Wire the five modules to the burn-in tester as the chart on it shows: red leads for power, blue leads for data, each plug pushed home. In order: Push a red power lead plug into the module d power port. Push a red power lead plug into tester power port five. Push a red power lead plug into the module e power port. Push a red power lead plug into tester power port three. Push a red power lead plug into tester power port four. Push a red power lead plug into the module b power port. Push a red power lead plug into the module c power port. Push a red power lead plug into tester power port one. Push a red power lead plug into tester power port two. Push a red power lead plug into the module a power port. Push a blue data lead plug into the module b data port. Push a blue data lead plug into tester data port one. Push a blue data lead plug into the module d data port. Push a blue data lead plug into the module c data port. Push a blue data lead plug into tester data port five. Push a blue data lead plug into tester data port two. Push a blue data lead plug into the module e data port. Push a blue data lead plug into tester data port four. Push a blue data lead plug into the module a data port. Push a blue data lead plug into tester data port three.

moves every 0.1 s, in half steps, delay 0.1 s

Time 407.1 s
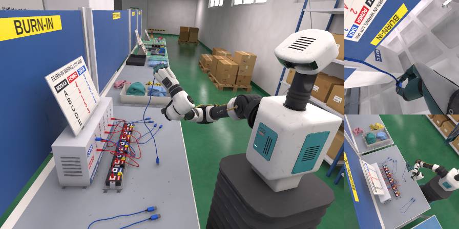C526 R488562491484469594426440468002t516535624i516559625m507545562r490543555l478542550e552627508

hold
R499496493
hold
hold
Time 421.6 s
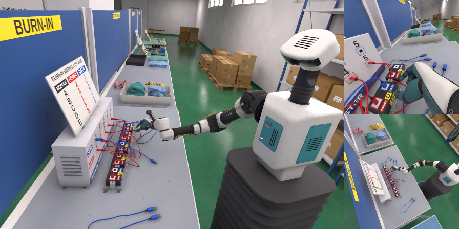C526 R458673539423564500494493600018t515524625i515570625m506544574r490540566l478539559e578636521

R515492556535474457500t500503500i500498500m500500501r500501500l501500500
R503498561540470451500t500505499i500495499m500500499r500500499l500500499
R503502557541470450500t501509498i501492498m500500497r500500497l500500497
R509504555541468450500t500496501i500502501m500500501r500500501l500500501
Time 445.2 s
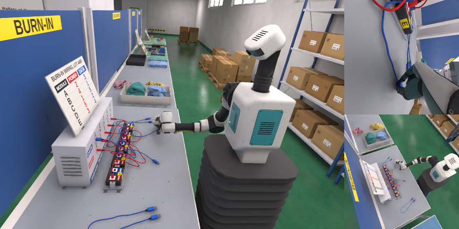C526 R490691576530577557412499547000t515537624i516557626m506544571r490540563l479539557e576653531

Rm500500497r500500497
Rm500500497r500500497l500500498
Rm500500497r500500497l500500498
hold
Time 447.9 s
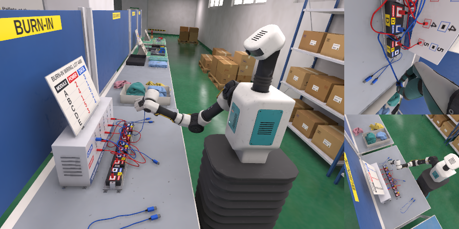C526 R457649568507544590413547483000t515537624i516557626m506545563r490543556l478542551e541648520

R447458476529452468500
R448462474532452467500
R451470473535452465500
R450478470538450464500
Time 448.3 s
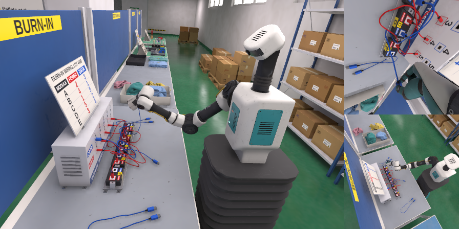C526 R447642565488528595431566471000t517537624i516557626m506545563r490543556l478542551e535646515

R453490470538452464500t503528488i506470485
R453498470538454464500t503531485i507467482
R455510469539456462500t502528488i506470485r500500499
R456518467539456462500t503529486i507468483
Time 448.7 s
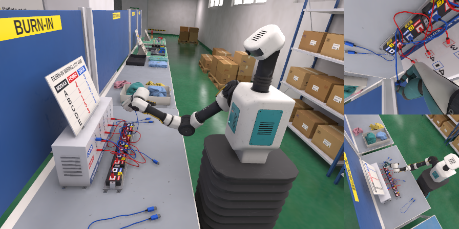C526 R436640559462510592460588473000t517537624i516557626m506545563r490543556l478542551e529645507

R459530466536460463500t502528488i506470485
R463536468534464466500t502524490i505474488
R468536471529470472500t501522491i504476489
R472532476523476478500t502524490i505474488
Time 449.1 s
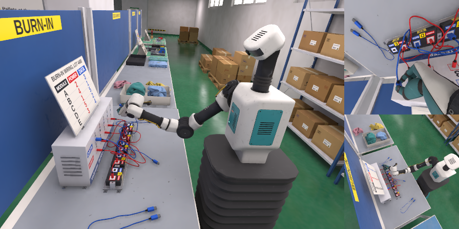C526 R426645553439501580489599490000t517537624i516557626m506545563r490543555l478542551e527645500

R478520486513486489500t501521492i504477490
R481512492t501514495i502483493m500500499
R490502497i503483494
Rt501515495
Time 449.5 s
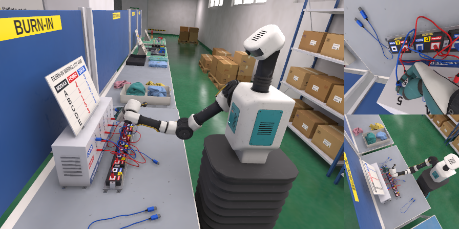C526 R421650549431499572499600500000t516536624i516557626m507545563r490543555l478542551e525645497

hold
hold
hold
R503496499501500498500
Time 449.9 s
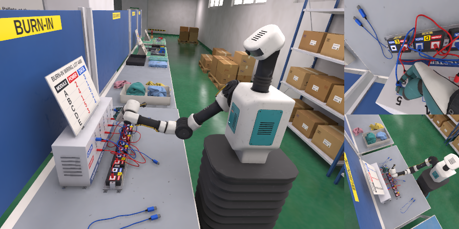C526 R420651549431499572499600500000t516536624i516557626m507545562r490543555l478542551e525644497

R501496498499500497500
R496496498499500490500
R491494500498500483500
R491494500499500486500
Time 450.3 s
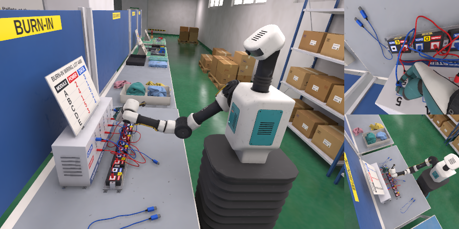C526 R420651549431503572503600499000t516536624i516557626m507545562r490543555l478542551e524643497

R491496500
R495498497
R495496497
R493494496
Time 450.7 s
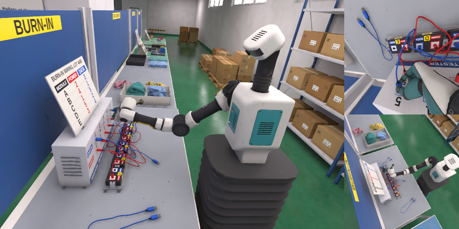C526 R417651549431506572508600499000t516536624i516557626m507545562r490543555l478542551e520639496

R492496498
hold
Rt501517494i504482493m500500501
Rt501520492i504478491
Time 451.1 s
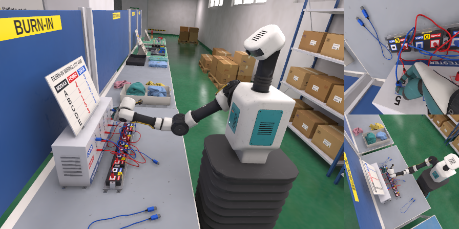C526 R416651549431506572508600499000t516536624i516557626m507545562r490543555l478542551e519638496

Rt501523491i504475489
Rt500520492i501478490
Rt501523491i504475489
Rt501526489i505473487
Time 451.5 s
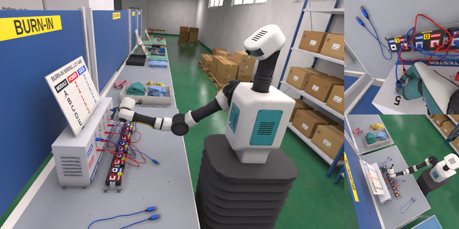C526 R416651549431506572508600499000t517536624i517557626m507545563r490543555l478542551e519638496

Rt502529487i505470484
R498494499t503532485i507467482
R494494499
R490492497t502532485i507468483
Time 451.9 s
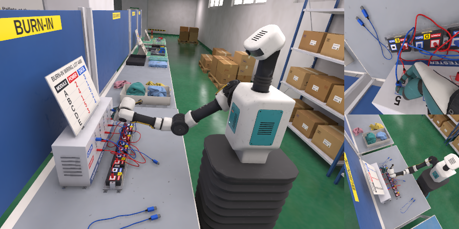C526 R416651549431507572508600499000t517536624i516556626m507545563r490543555l478542551e519638496

R489492496t502531485
R490494497
hold
hold
